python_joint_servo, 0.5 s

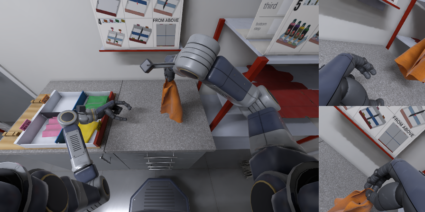R joints 19 80 -56 113 40 -107 58, 483 -40 333, 22 3 -97, 97 13 22, 0, tips 16 45 122, 24 57 125, 6 56 124, -10 43 56, -22 42 51. L joints 36 12 -6 96 72 -93 -5, 447 168 143, -11 -87 -48, -98 17 -10, 49, tips 15 -15 125, 24 -79 126, 7 -79 126, -10 -40 66, -22 -39 60. Torso joints 653. Base. Head 0 52. Camera 109 1 637, 61 0 -79, 0 -100 0
right.servo_j([0.332, 1.388, -0.978, 1.964, 0.696, -1.876, 1.013])
right.gripper.move(0.000)
right.move_thumb(0.016, 0.045, 0.122)
right.move_index(0.024, 0.057, 0.125)
right.move_middle(0.006, 0.056, 0.124)
right.move_ring(-0.010, 0.043, 0.056)
right.move_little(-0.022, 0.042, 0.051)
left.servo_j([0.628, 0.215, -0.110, 1.680, 1.264, -1.629, -0.079])
left.gripper.move(0.049)
left.move_thumb(0.015, -0.015, 0.125)
left.move_index(0.024, -0.079, 0.126)
left.move_middle(0.007, -0.079, 0.126)
left.move_ring(-0.010, -0.040, 0.066)
left.move_little(-0.022, -0.039, 0.060)
torso.move(0.653)
base.move(0.000, 0.000, 0.000)
head.move(0.000, 0.908)

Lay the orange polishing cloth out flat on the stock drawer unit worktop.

right.servo_j([0.335, 1.522, -0.979, 1.968, 0.802, -1.895, 1.097])
right.move_thumb(0.017, 0.060, 0.115)
right.move_index(0.021, 0.047, 0.122)
right.move_middle(0.006, 0.048, 0.120)
right.move_ring(-0.010, 0.044, 0.055)
right.move_little(-0.021, 0.042, 0.051)
left.servo_j([0.628, 0.187, -0.100, 1.659, 1.298, -1.610, -0.071])
left.move_index(0.024, -0.078, 0.126)
left.move_middle(0.006, -0.078, 0.126)
left.move_little(-0.021, -0.039, 0.060)
torso.move(0.654)
